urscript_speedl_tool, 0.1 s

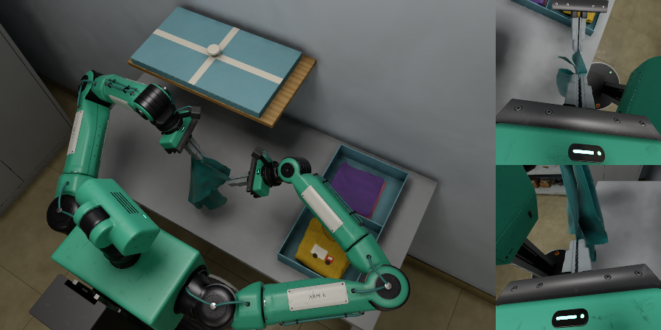R -134 1140 610, -86 50 13, 16 0 99, 2. L -218 1030 639, 41 89 -20, -34 -6 -94, 2. Base. Camera 1452, -7 86 50, 100 8 0

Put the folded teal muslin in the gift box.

speedl(in_tool([-0.008, 0.023, 0.006, 0.15, 0.00, -0.09]), a=5) # right
rq_move(255) # right
speedl(in_tool([0.000, 0.000, 0.000, 0.00, 0.00, 0.00]), a=5) # left
rq_move(255) # left
set_base([0.000, 0.000, 0.00])
